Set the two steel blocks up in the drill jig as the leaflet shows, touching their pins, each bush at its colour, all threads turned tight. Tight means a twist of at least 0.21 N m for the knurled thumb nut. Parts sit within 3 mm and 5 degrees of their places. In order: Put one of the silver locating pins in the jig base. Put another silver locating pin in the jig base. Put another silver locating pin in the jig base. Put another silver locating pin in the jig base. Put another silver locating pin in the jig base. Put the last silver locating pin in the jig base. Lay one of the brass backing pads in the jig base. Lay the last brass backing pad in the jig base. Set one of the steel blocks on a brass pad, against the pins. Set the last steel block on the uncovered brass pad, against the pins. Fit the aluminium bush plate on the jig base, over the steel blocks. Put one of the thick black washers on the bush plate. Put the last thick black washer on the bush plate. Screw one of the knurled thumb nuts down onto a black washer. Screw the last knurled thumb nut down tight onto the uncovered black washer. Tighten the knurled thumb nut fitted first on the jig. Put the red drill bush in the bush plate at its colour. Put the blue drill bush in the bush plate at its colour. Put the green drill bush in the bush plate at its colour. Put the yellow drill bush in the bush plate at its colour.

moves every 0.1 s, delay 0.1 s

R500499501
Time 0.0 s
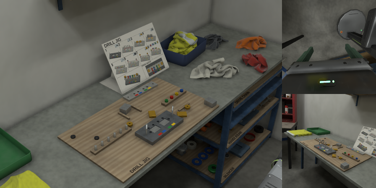C533 R532713368500600500583500555110e603620418

B502499501
R501500501 B508496503
B516491505
B524487508
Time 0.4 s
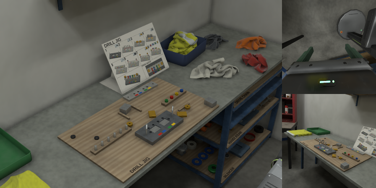C533 R533713370500600501583500556110e603620419

B531483511
B538480513
B544476515
B549474517
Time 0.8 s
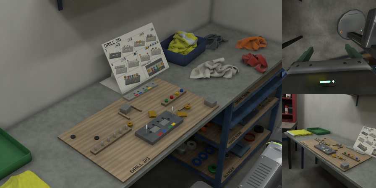C533 R533713386500600500581500559110e601620438

B553472519
B557470520
B559468521
B561467522
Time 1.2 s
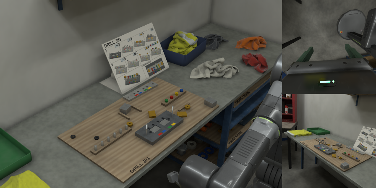C533 R533713405500600500577500563110e598620457

B561468522
B560468521
B559469520
B556470519
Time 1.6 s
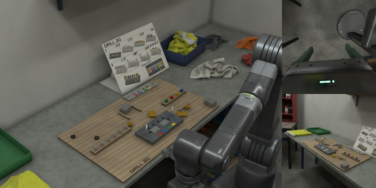C533 R530713431500600500573500569110e591620492

B552472518
B547475517
B542478515
B535481513
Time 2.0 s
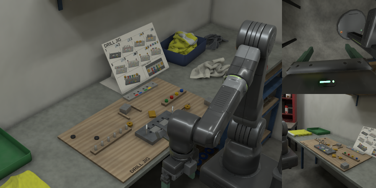C533 R528713448500600500569500572110e587620509

B528484510
B521488507
B514493505
hold
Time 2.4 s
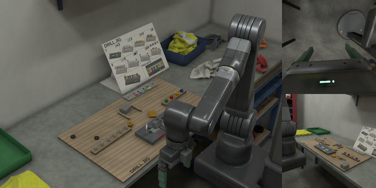C533 R526713459500600500567500574110e582620524

hold
hold
hold
hold
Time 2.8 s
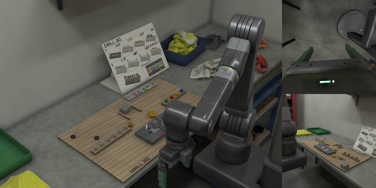C533 R526713459500600500567500574110e582620524

R498502509
R495505518500499500460
R492508531500497500460
R489511542500496500460
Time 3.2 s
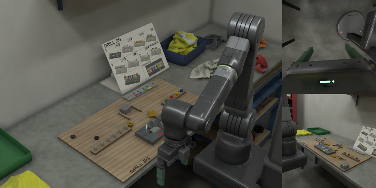C533 R524715466500600500565500576110e583619527

R487513548500495500500
R486514549500493500460
R486515549500492500460
R487515549500492501460
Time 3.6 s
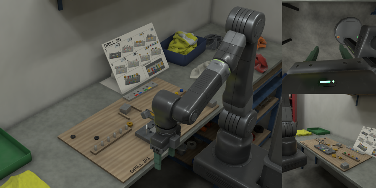C533 R519721484501600500559500581070e583618533

R487514549500492501460
R486514549501491500462
R486514549501491500500
R486514549501491501500
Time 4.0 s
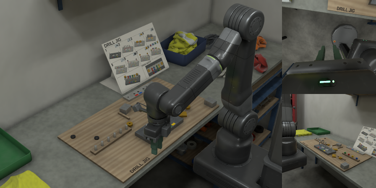C533 R512728508501600499547500589026e582617538

R487514550501491501500
R487515550501491500500
R486515549500491500500
R485515549500491501500
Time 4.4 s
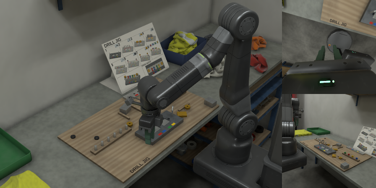C533 R506735529500600499534501594026e577618540

R486515549501491501500
R487514549501491500500
R486514549501491500500
R486515549501491500500
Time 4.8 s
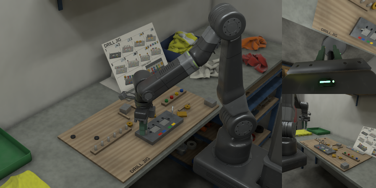C533 R501740548500600499523501597026e571619542

R486515549501491501500
R486514549501492501500
R486514549501492500500
R486515549501491500500
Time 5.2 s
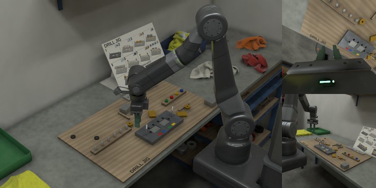C533 R494748572500600499508501600026e556624550

R486515549501491501500
R486515549501491501500
R486517548501492500500
R487520546501493500500
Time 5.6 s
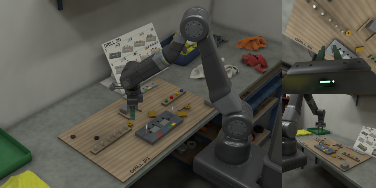C533 R488755593500600499495501600026e544630561

R489522539501494500500
R492522530501495500500
R495518517
R498513507500499501500
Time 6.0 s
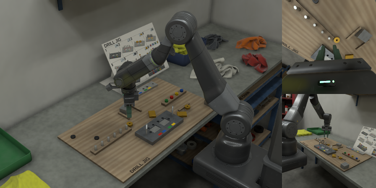C533 R485764606501600500488500599026e537636569

R500506502500499501500
hold
R501500500
hold
R500501499
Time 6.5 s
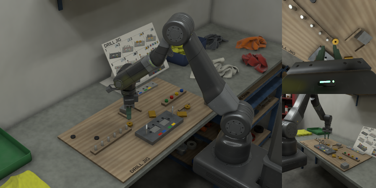C533 R484766607500600500487500599026e534638570

R497509497
R495517495
R494522495
R496522496
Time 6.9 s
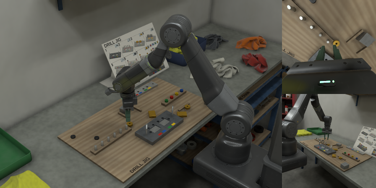C533 R483770606500600500487500599026e531641571

R499520498
R501518500
R501513500
R501508500500500500474
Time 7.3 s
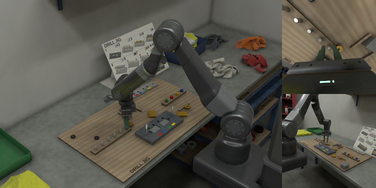C533 R481780605500600500487500599026e525646572

R501503500
hold
hold
hold
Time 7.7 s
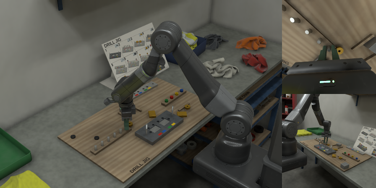C533 R481782605500600500487500599011e524648573

hold
R501498500
R502491500
R505483501500499500500
R519479506500495500500
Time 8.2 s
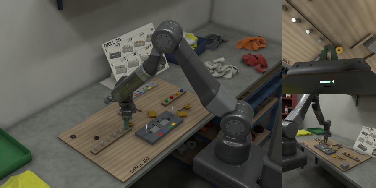C533 R482780605500600500487500599010e525647572

R535478511500490500500
R545482515500485500500
R550488517500481500500
R552493517500480500500
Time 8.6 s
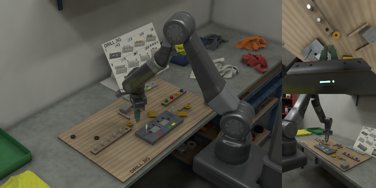C533 R500771611500600499465500594010e539637575

R552494517501480500500
R552496517501480499500
R551499516500480499500
R546505515500481500500
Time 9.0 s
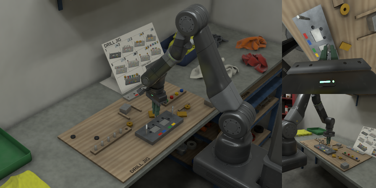C533 R522770618500600499439500579010e550632580

R538509512500484500500
R523512507501490499500
R510512503501495499500
R503507500
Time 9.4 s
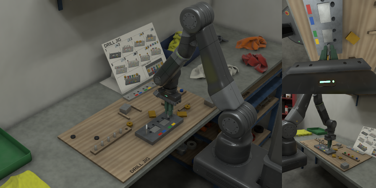C533 R533775622500600500426500568010e551633585

R501502499
hold
hold
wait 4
R501498499
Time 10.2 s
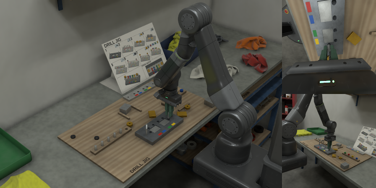C533 R534776622500600500426500568010e551634586

hold
hold
R500500499
hold
R500501500
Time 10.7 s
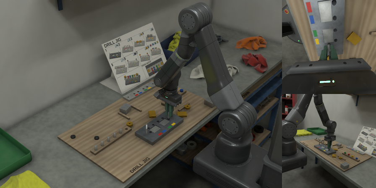C533 R534775622500600500426500568010e551634585

R500502500
R500503499
R500504499
R501505499
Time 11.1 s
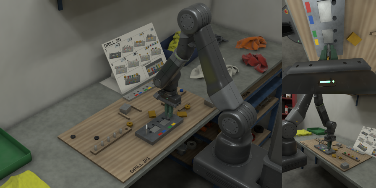C533 R533777622501600500426500568010e550635586

R501506500
R501505500
R500504499
hold
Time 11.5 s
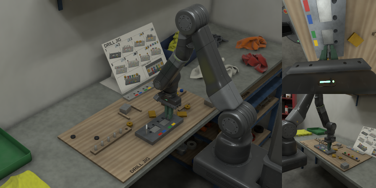C533 R533779622500600500426500568010e548636588

R501501499
hold
hold
R501500499500500500510
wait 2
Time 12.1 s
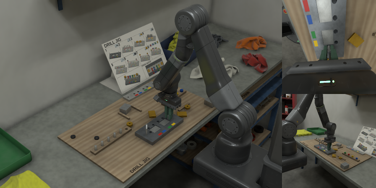C533 R533780622500600500426500568010e548636588

hold
hold
hold
R500498500
R500491500
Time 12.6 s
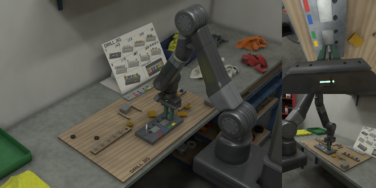C533 R533780622500600500426500568020e548636588

R498482499
R489475494
R477475488500500500506
R464481483
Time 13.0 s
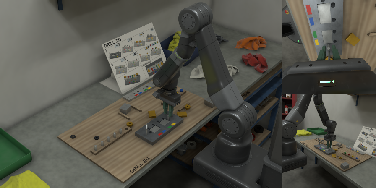C533 R531773621500600500426500568020e552632583

R455488480
R451493479
R451496478
R451497478500499501500
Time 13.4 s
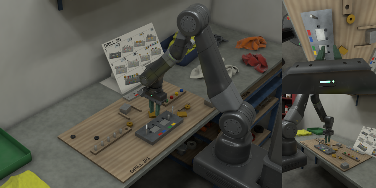C533 R510767612501600500426500568026e545633573

R451498478
R451500478
R453503479
R458507481499499501500
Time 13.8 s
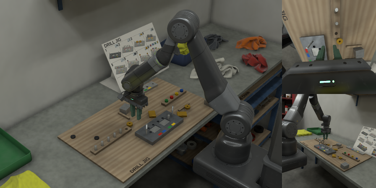C533 R488767602500600501426500567026e534638567

R466511485
R480513491
R492511496
R499505498
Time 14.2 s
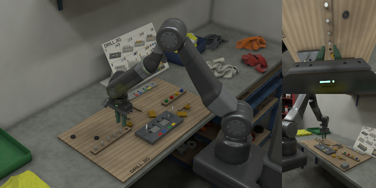C533 R475771597500600500425500566026e528642566

hold
R501499500
hold
hold
hold
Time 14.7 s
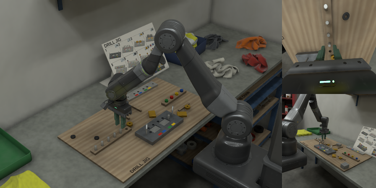C533 R475773597500600500425500566026e526643566

hold
R502499501
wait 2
R501501500
R501507500
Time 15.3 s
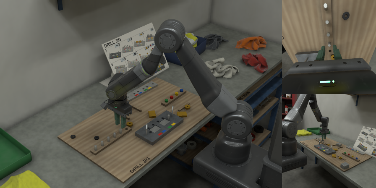C533 R475773597500600500425500566026e527643566

R501514501
R501516501
R501515500
R501512500
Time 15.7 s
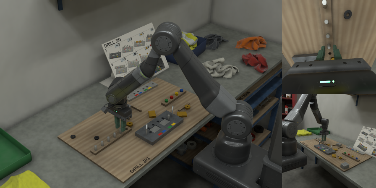C533 R475779597500600500425500566026e523647567

R501508500
R501504500
hold
hold
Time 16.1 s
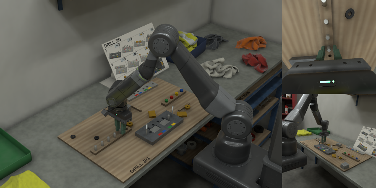C533 R475782597500600500425500566026e521649568

R501499500500500500474
hold
hold
hold
hold
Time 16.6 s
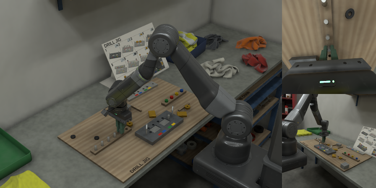C533 R475782597500600500425500566010e521649568

hold
R501498500
R502492500
R504485501
R514479507
R526478513
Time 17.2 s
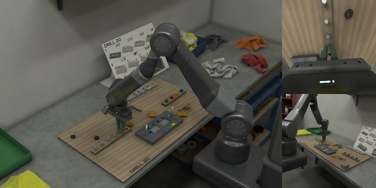C533 R476778598500600500425500566010e525645568

R536482518
R542488521
R544492523
R544494523
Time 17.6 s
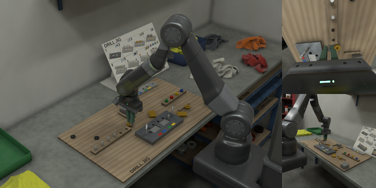C533 R492771606499600499425500566010e536637572

R544495522
R544496522
R544498522
R543502521
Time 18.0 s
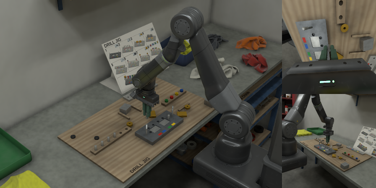C533 R511769616499600499425500566010e546634578

R537506518
R529511514
R517512508
R506511503
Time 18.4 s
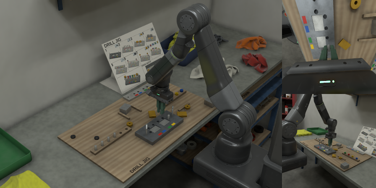C533 R525773623500600499425500566010e549634585

R501506500
hold
R501499499
hold
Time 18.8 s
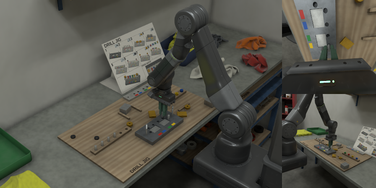C533 R526776624500600500425500566010e548635586

hold
hold
R500499499
hold
R500499499
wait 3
R501500499
R501502499
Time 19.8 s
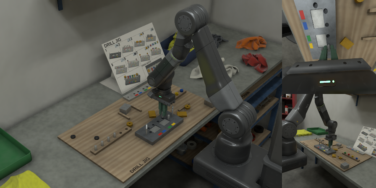C533 R526776623500600500425500566010e548635586

R500503499
R500504499
R501505499
R501505499
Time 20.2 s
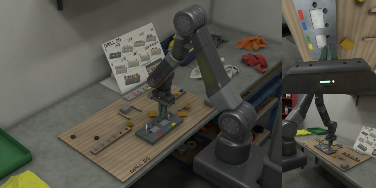C533 R526777623500600500425500566010e546636586

R501506500
R501505500
hold
hold
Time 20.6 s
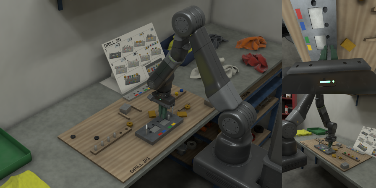C533 R526780624500600500425500566010e545638588

R500500499500500500510
hold
hold
hold
hold
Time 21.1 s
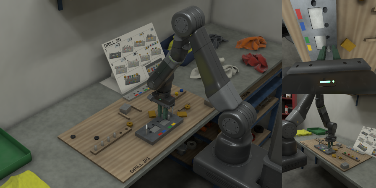C533 R526780623500600499425500566020e545638588

R501495499
R501488499
R497480497
R489475493501500500506
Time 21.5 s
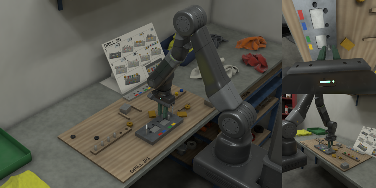C533 R525775623500600499425500566020e548635585

R477476486
R466483479
R460490476
R458494475
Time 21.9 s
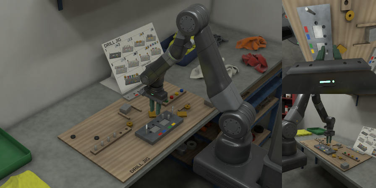C533 R514768616500600501425500566026e548632578

R458496474
R458498474
R458498474
R458498474
